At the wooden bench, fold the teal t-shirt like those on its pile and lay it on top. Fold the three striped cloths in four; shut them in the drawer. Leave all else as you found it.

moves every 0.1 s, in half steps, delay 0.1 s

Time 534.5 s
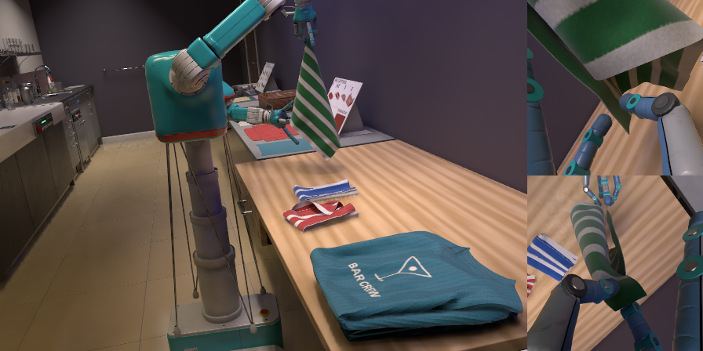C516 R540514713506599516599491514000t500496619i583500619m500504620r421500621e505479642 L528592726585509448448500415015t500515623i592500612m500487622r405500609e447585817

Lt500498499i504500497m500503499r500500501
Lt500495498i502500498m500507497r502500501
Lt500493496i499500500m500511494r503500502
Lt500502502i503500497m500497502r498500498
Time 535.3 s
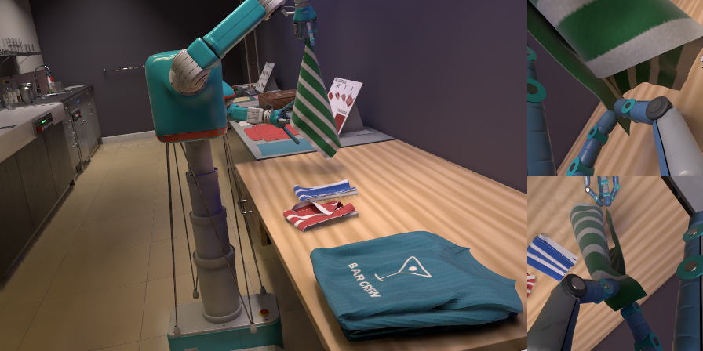C516 R540514713506599516599491514000t500496619i583500619m500504620r421500621e505479642 L528592726585509448448500415001t500509621i590500614m500494620r406500611e447585817

Lt500492496i501500499m500510494r500500499
Lt500500502i502500498m500498503r497500497
Lt500499502m500499503r498500498
Lt500499502m500499503
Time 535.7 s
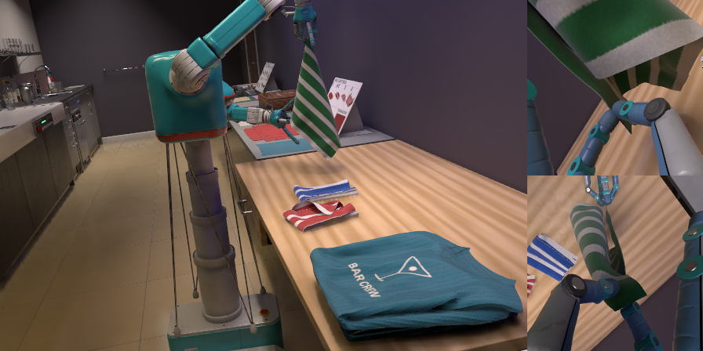C516 R540514713506599516599491514000t500496619i583500619m500504620r421500621e505479642 L528592726585509448448500415000t500506621i594500610m500496620r406500610e447585817

Lt500496501m500503501
Lt500495500m500506502
Lt500495500m500506502
Lt500496498m500507498
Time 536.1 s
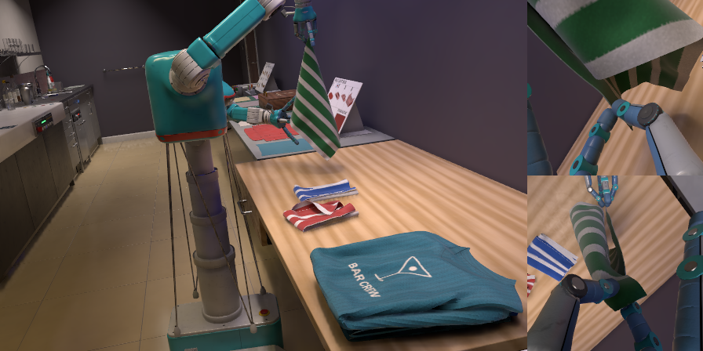C516 R540514713506599516599491514000t500496619i583500619m500504620r421500621e505479642 L528592726585509448448500415000t500506624i596500609m500494624r404500609e447585817

Lt500489494i497500503m500517490r502500502
Lt500478484i495500504m500534475r503500503
Lt500469474i495500504m500544458r505500504
Lt500493495i495500504m500511491r505500504
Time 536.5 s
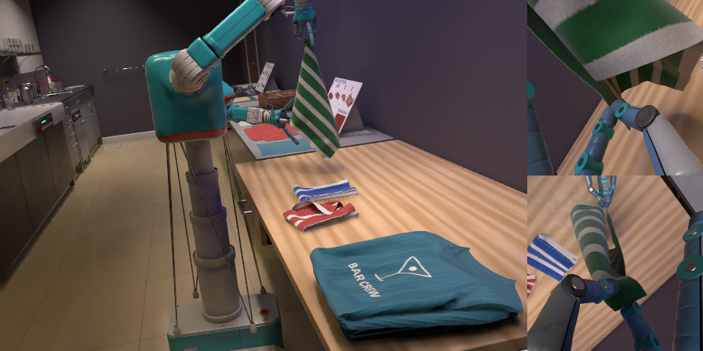C516 R540514713506599516599491514000t500496619i583500619m500504620r421500621e505479642 L528592726585509448448500415000t500504624i595500609m500496626r405500609e447585817

Lt500496497i495500504m500509492r505500504
Lt500498497i495500504m500508492r505500504
Lt500496496i494500504m500510492r506500504
Lt500499498i495500503m500506496r506500504
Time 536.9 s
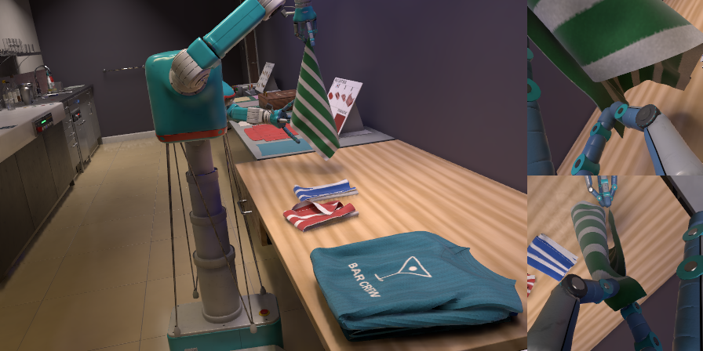C516 R540514713506599516599491514000t500496619i583500619m500504620r421500621e505479642 L528592726585509448448500415000t500503623i588500615m500494625r411500614e447585817

Li498500501
hold
Lr500500499
Li501500499m500505497r498500499
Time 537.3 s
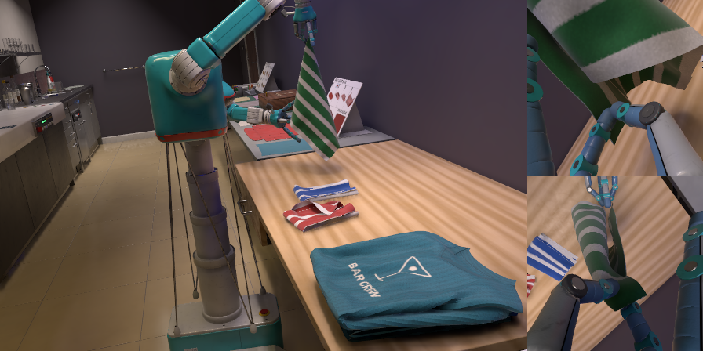C516 R540514713506599516599491514000t500496619i583500619m500504620r421500621e505479642 L528592726585509448448500415000t500504622i584500618m500494624r416500618e447585817

Li501500499
Lt500499499i502500499r498500499
Lt500502500i505500497m500501498r496500497
L499498502t500509501i509500494m500493500r492500494
L498496504t500512501i509500493m500490500r490500493
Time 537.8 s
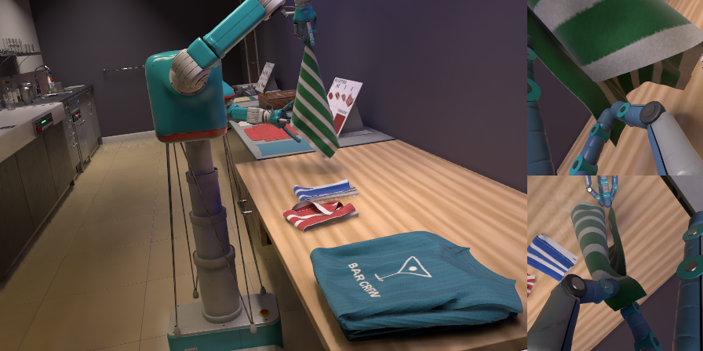C516 R540514713506599516599491514000t500496619i583500619m500504620r421500621e505479642 L528592726585509448448500415000t500505621i587500616m500494624r414500616e447585817

L497496505
L497498505t500509500m500490500
L498498504t500506500m500492500r498500498
L498496504t500507500m500491500
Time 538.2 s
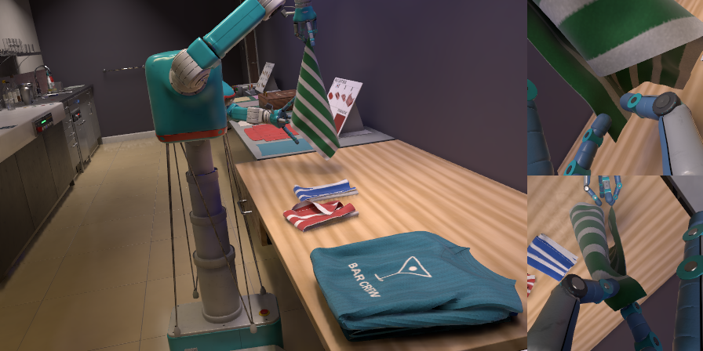C516 R540514713506599516599491514000t500496619i583500619m500504620r421500621e505479642 L528592727585509448448500415019t500517622i596500609m500485623r406500610e446584818

L497496505t500506500m500493500
L499498506t500506501m500493500
Lt500506501m500493500
L501498503
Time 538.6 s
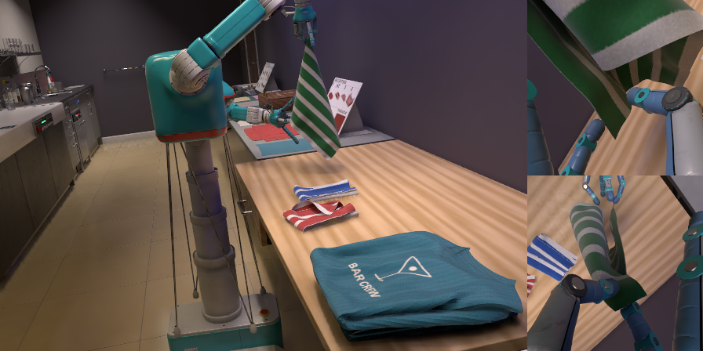C516 R540514713506599516599491514000t500496619i583500619m500504620r421500621e505479642 L528592728585509448448500415035t500525623i596500609m500476623r405500610e446584819

L501498503t500503500
L501498503t500502500
hold
L500498500
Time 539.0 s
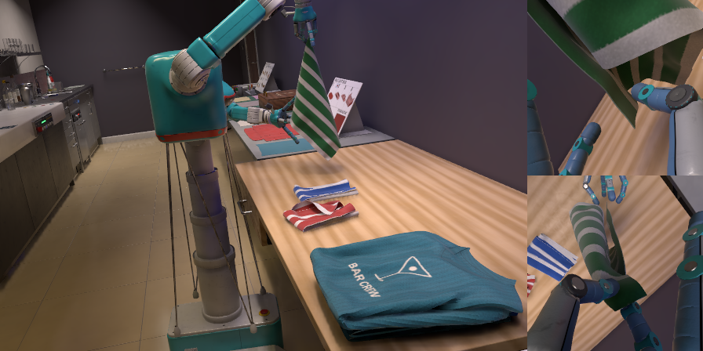C516 R540514713506599516599491514000t500496619i583500619m500504620r421500621e505479642 L528592729585509448448500415045t500529623i596500609m500471623r405500610e446584819

hold
hold
hold
hold
hold
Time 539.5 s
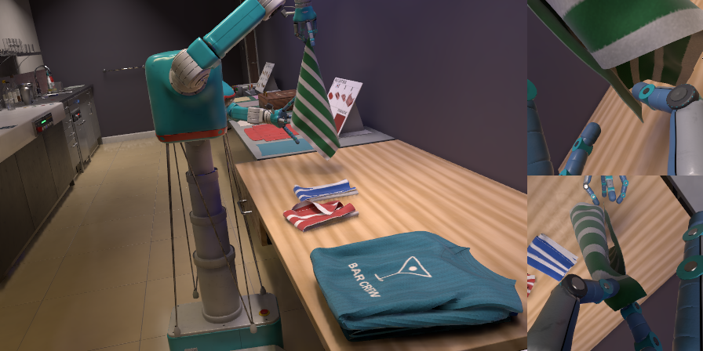C516 R540514713506599516599491514000t500496619i583500619m500504620r421500621e505479642 L528592729585509448448500415046t500530623i596500609m500471623r405500610e446584819

hold
hold
L502498496
L507498495t500499500m500501500
